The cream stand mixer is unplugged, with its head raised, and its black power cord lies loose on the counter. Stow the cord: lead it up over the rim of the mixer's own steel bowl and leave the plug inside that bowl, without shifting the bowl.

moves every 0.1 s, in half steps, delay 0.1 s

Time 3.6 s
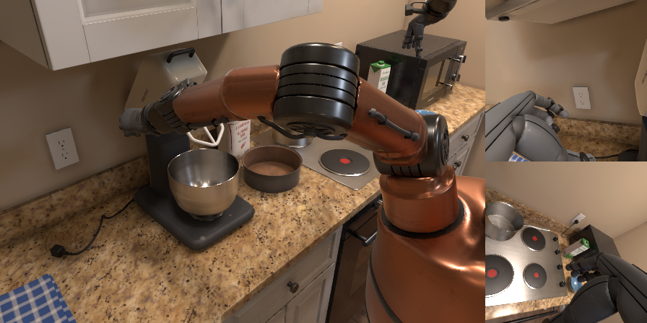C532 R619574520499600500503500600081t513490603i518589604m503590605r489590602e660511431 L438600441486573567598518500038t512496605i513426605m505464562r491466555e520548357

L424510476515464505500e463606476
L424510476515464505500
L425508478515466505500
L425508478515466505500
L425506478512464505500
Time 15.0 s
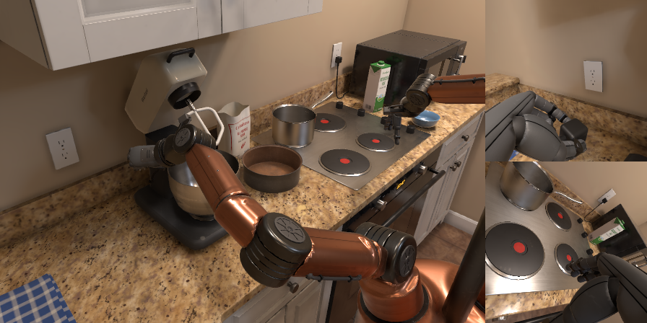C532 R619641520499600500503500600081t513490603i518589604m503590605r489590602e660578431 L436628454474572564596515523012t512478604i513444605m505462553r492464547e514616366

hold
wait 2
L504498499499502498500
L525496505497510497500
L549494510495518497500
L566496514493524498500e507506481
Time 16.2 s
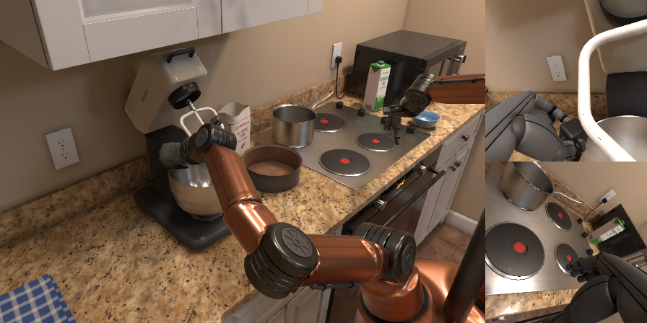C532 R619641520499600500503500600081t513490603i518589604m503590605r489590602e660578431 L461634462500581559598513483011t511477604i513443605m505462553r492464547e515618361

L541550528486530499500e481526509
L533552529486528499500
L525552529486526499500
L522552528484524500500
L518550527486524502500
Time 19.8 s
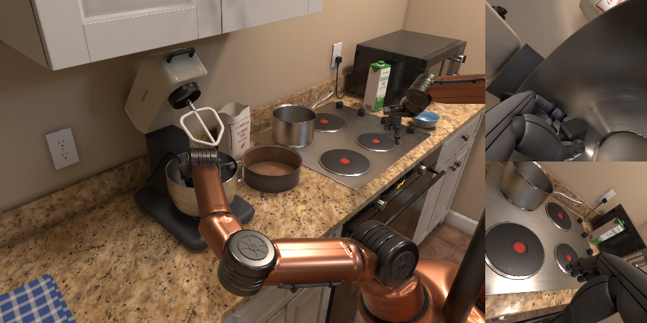C532 R619641520499600500503500600081t513490603i518589604m503590605r489590602e660578431 L464663478499598520550518415019t512482604i513437605m505464558r492467551e502634377

Li500490500m500499506r500499507
Lt500503500m500499506
Li500499500m500500503r500500501
L500500500i500503500r500500498
Lm500500499
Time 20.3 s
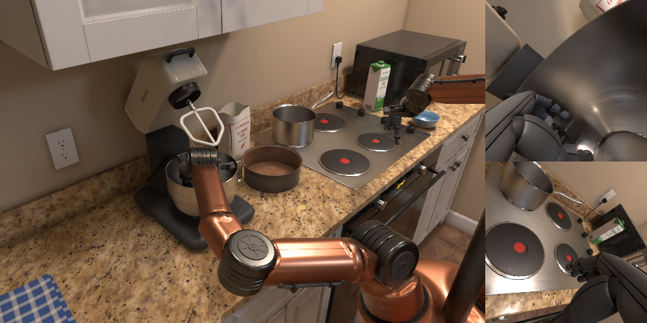C532 R619641520499600500503500600081t513490603i518589604m503590605r489590602e660578431 L464663478499598520550518415032t513491604i513429605m505463564r492466557e502634377

Lm500500499
hold
hold
L507494499502500506500
L516486500505500512500
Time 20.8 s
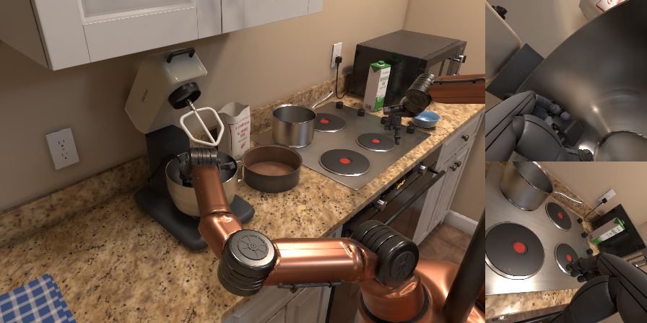C532 R619641520499600500503500600081t513490603i518589604m503590605r489590602e660578431 L464662478498598521550519415031t513491604i513431605m505463563r492466556e502634376

L521480497507500518500
L527478498508500522500
L530478498508500525500
L533478498507498526500e513488478
L531478499505496524500
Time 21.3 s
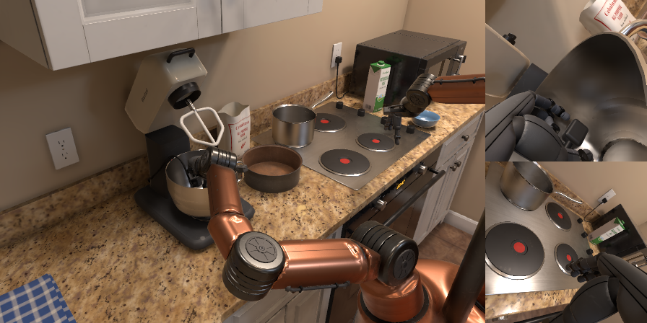C532 R619641520499600500503500600081t513490603i518589604m503590605r489590602e660578431 L471657478477594527545534417031t513491604i513431605m505463563r492466556e506630370

L530476503504494526500
L529476509500494527500
L530472513495492525500
L530468516493490525500
L529466518490490525500e503456537
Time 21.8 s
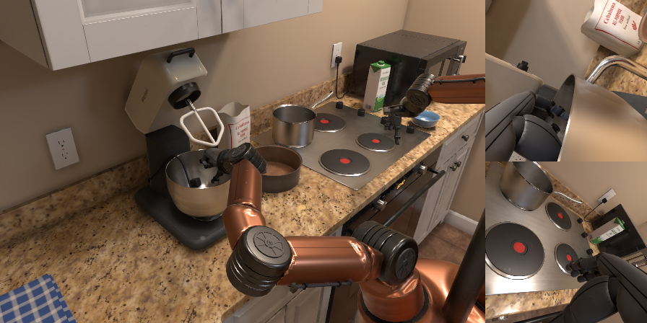C532 R619641520499600500503500600081t513490603i518589604m503590605r489590602e660578431 L478649481454586523541543420031t513491604i513431605m505463563r492466556e507622372

L533462519487490522500e508448546
L536460519485488519500e515438551
L540458518483488514500e522434553
L544456517484490512500e528436550
L553458515484490512500e535438549
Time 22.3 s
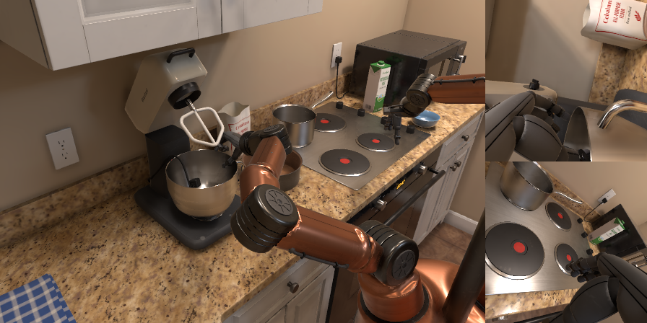C532 R619641520499600500503500600081t513490603i518589604m503590605r489590602e660577431 L486639485439579508541539418031t513491604i513431605m505463563r492466556e512606386

L562460513484490509500e539440548
L572462509483490504500e543442550
L579468505481490503500e548444549
L583488504480490499500e552446550
L578512504482490495500
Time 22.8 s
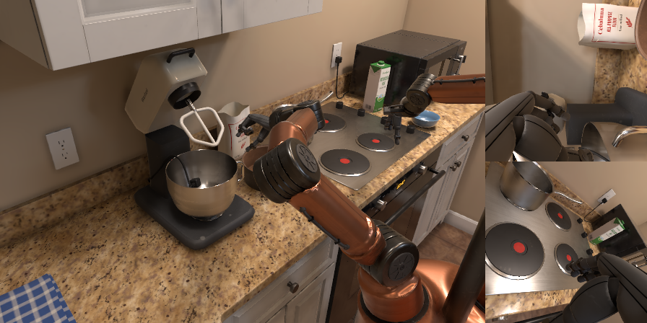C532 R619641520499600500503500600081t513490603i518589604m503590605r489590602e660578431 L505630487435575489547528416031t513491604i513431605m505463563r492466556e524591399

L543542507486490496500
L505564509490492498500
L485558508493496498500e546474529
L480544507496500501500e538480522
L478534508e535484522
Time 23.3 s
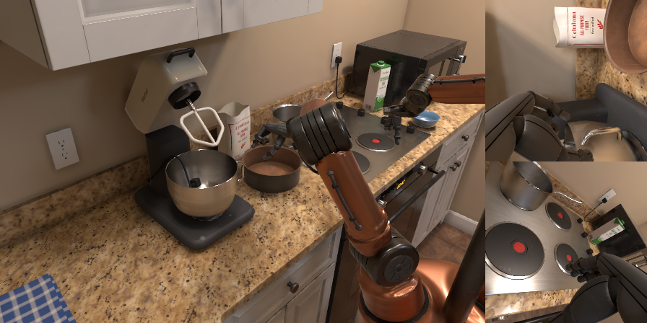C532 R619641520499600500503500600081t513490603i518589604m503590605r489590602e660578431 L510643489438574476553518417031t513491604i513431605m505463563r492466556e539581409

L478528506498500501500e507498518
L479528503e471518512
L482524500e467518508
Le486508505
hold
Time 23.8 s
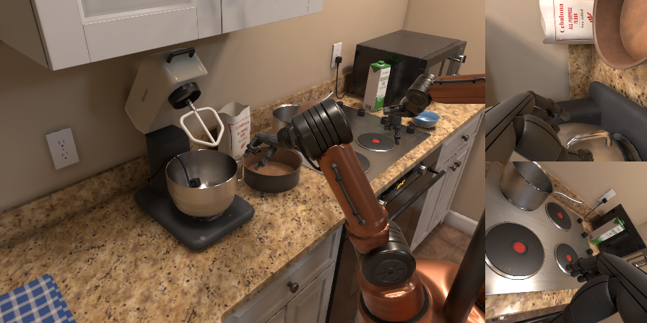C532 R619641520499600500503500600081t513490603i518589604m503590605r489590602e660577431 L505649489437574475553518417031t513491604i513431605m505463563r492466556e536583412

hold
L489512496t500498500i500502500
L476524494498498501500t500496500i500505500
L476524494t500492499i500508499m500500499r500500499
L483518496t500496500i500504500r499500500
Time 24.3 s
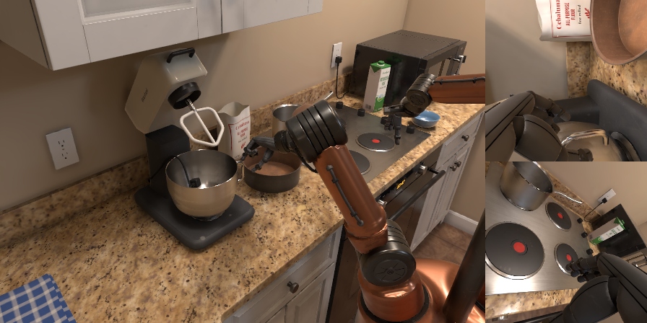C532 R619641520499600500503500600081t513490603i518589604m503590605r489590602e660577431 L502653488437573475554518417025t513487604i513436605m505463563r492466555e532585412

L490510495t500496500i500505500
Lt500497500i500504500
Lt500497500m500500501
Lt500499500i500501500r501500500
Lt500489498i501511497m500500499r501500499
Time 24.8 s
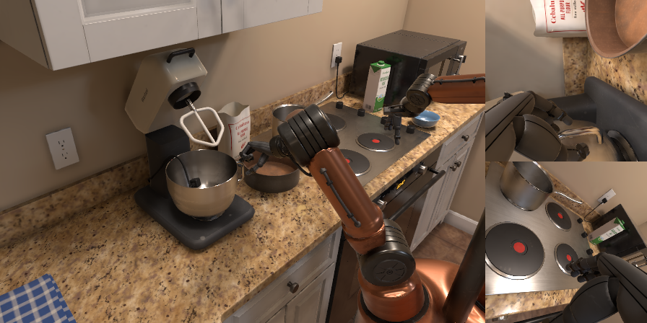C532 R619641520499600500503500600081t513490603i518589604m503590605r489590602e660577431 L501654488437573474554518417017t513482604i513441605m505464562r491466555e531586412

Lt500496500i500504500m499500500r501500500
Lm499500500
Lt499499501i499500501m500500501
Lt500498501i500502501
Lt500497500i500503500
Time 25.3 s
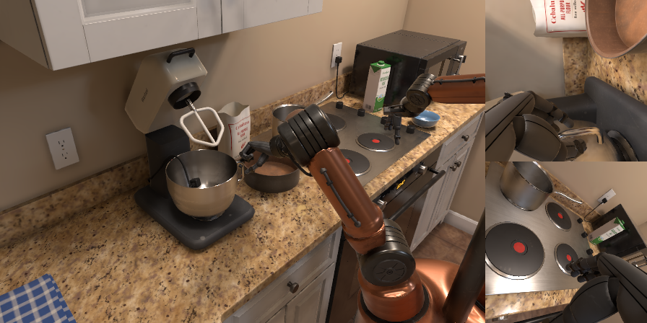C532 R619641520499600500503500600081t513490603i518589604m503590605r489590602e660577431 L501654488437573474554518417009t512477604i513446605m505464562r492466555e531586412

Lt500495500i500504500
Lt500495500i500505500
hold
L500500500t500496500i500501500
Lt500496500i500499500
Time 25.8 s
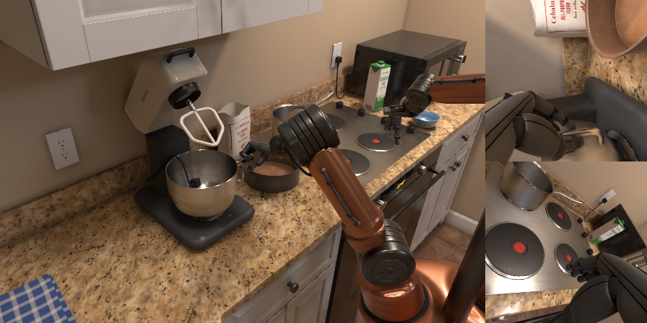C532 R619641520499600500503500600081t513490603i518589604m503590605r489590602e660577431 L501654488437573474554518417001t513471605i513451606m505464563r492466555e531586412

Lt500495498i501507498
Lt501488496i502515495m500500498r499500498
Lt502482492i504522490m500500497
Lt502481492r500500497
Lt503480491i504520491m500500497
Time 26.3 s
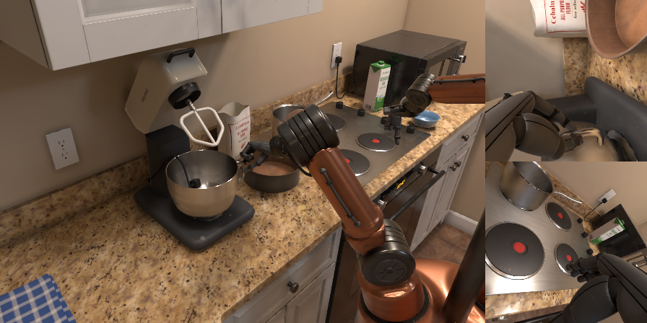C532 R619641520499600500503500600081t513490603i518589604m503590605r489590602e660577431 L501654488437573474554518417000t513469604i514454605m505463560r491466553e531586412

L498498504500498500500t502483493i503516493r500500498
L495498510500494500500t501490496i501510496m500500497r500500498
L493498514500490500500t501492497i501508497r500500498
L492500515500486500500t501494498m500500497r500500498
L492500518500484500500t500496499r500500498
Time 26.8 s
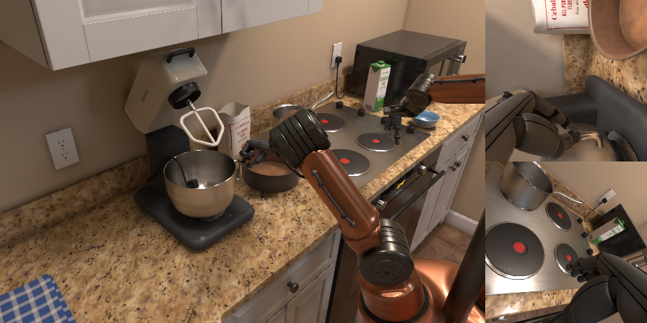C532 R619641520499600500503500600081t513490603i518589604m503590605r489590602e660577431 L500654491439573470559517421000t513466603i514457604m505463556r492466550e526591416

L492500518500484500500i501505498m500500498r500499498
L492500518500484500500t499500502i500500502m500500507r500500506
L492500515500486500500
L492500512500490500500t500498501i500502501
L495498510501492502500t500496498i501505498
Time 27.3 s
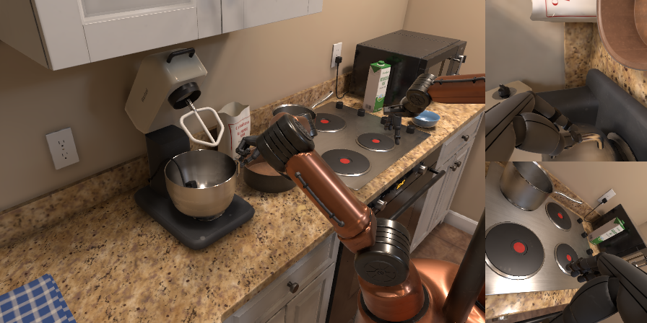C532 R619641520499600500503500600081t513490603i518589604m503590605r489590602e660577431 L497654495444573461570517431000t513467605i514457605m505463562r492466555e521597425

L497498505501494502500t501487495i502513495m500500498r500500499
Lt502481492i503519492r500500497
Lt501487496i502512495m500500497
Lt501493498i501507498m500500497r500500498
Lt501493499i499504499
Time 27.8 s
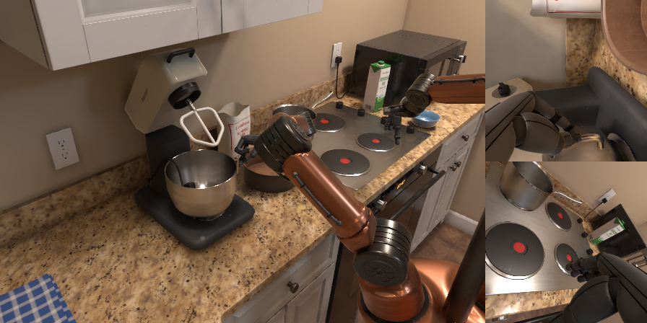C532 R619641520499600500503500600081t513490603i518589604m503590605r489590602e660577431 L497654496444573461571518432000t512466605i517460605m505463558r492466552e521599426

Lt500498500i496497501m500500499
Lt501496499i499500500m500500501r500500501
Lt501497499m500500503r500500502
Lt501495498i500503499m500500502
Lr500499500
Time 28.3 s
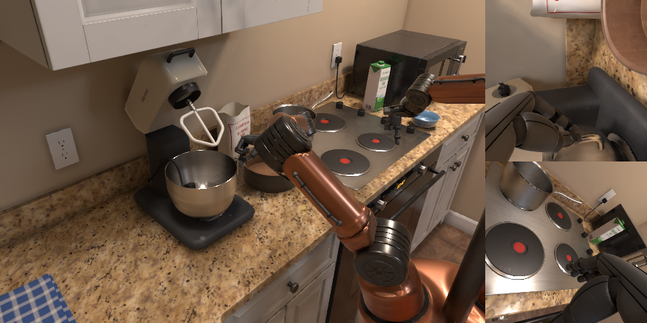C532 R619641520499600500503500600081t513490603i518589604m503590605r489590602e660577431 L497654496444573461571518432000t512466605i515457606m505463560r492466554e521598426

Lt501494498i501506498m500500499r500500499
Lm500500498r500500498
Lm500500498r500500498
hold
Lm500500499
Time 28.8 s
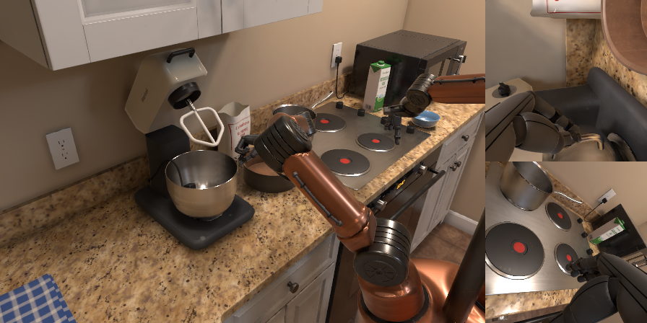C532 R619641520499600500503500600081t513490603i518589604m503590605r489590602e660577431 L497654496444573461571518432000t512466605i516458605m505463558r492466551e521598426

hold
Lt500495498i500505498
hold
hold
Li501504498
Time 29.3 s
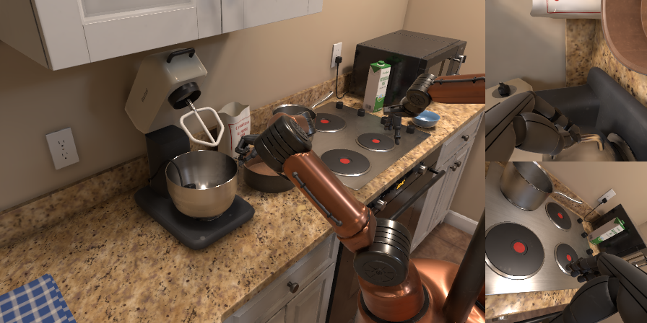C532 R619641520499600500503500600081t513490603i518589604m503590605r489590602e660577431 L497654496444573461571518432000t512466604i515458605m505463558r492466551e521598426

Lt501498499i501501499
Lt500507500i500492501m500500502r500500502
Lt500515500i498484501m500500504r500501504
Lt500516500i498482501m500500504
Li498488500m500500503
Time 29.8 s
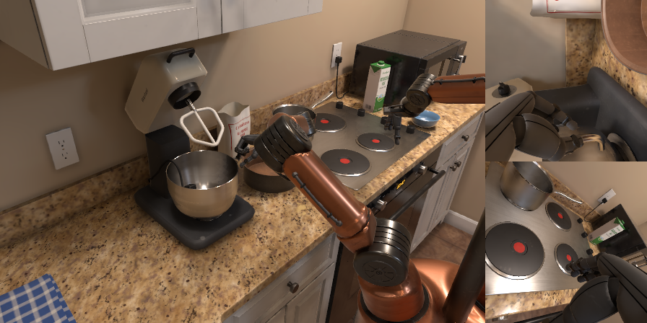C532 R619641520499600500503500600081t513490603i518589604m503590605r489590602e660577431 L497654496444573461571518432014t512479604i514442606m505463561r492466555e521598426

hold
hold
Lt501500500
L495500494496500501500
L490502485490502504500t500499500i499501499
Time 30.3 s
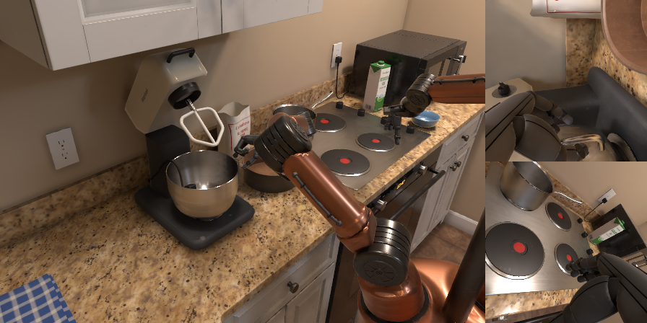C532 R619641520499600500503500600081t513490603i518589604m503590605r489590602e660577431 L496654495444572459571517431018t513482604i513439606m505463562r492467555e521598426

L486504481488504505500
L486504481490504504500
L489502488494502502500
hold
L499500498498500501500
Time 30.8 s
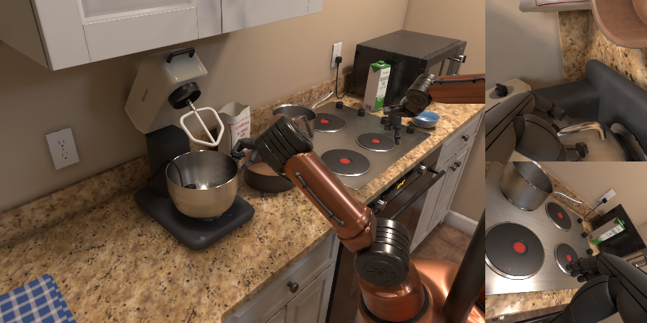C532 R619641520499600500503500600081t513490603i518589604m503590605r489590602e660577431 L494655492441568456569514429017t512482604i513440605m505464562r492467555e521597424

hold
hold
hold
hold
hold
